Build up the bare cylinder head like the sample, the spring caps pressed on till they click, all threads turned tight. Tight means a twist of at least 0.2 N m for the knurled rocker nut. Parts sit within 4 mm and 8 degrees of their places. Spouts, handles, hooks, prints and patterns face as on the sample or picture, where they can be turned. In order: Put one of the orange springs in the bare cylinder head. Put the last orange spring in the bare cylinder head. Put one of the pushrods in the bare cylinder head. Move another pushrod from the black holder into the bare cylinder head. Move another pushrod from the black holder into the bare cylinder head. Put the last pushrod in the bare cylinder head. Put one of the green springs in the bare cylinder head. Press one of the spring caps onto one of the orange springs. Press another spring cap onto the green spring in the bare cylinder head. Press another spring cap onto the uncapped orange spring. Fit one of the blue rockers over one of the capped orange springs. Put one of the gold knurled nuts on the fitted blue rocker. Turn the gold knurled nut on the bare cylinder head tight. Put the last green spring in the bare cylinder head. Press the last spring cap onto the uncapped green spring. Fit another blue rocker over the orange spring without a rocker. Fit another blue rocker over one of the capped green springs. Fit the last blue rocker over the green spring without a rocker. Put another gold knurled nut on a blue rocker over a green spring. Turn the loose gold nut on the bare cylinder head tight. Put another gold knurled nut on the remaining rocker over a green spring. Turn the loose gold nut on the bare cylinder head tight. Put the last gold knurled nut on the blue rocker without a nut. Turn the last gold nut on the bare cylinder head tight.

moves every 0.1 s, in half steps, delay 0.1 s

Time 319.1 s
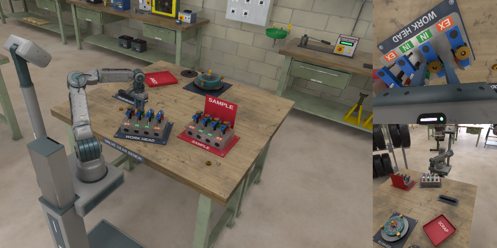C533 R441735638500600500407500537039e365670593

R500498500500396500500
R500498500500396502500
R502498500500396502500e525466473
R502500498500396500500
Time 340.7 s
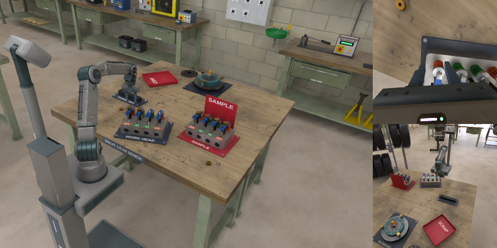C533 R422736664500600499600500505043e385657585

R442540582
R444544582500504500500
R444548580500504500500
R447554577502504500500
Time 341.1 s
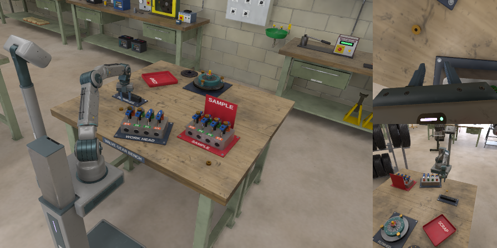C533 R409745682500600499600500501043e383670598

R449558573502504500500
R457562563502504500500
R468562549
R481550528500502502500
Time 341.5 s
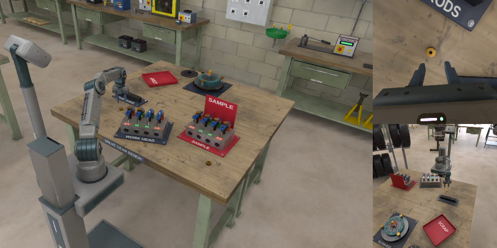C533 R398758697501600500600499499043e382688610

R492534512
R499516504
R500504500
hold
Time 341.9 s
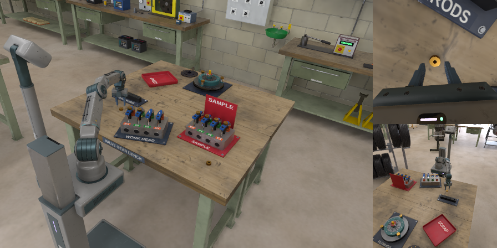C533 R397764700500600500600500498043e383696613

hold
R500510500
R500522498
R500532498e488510502
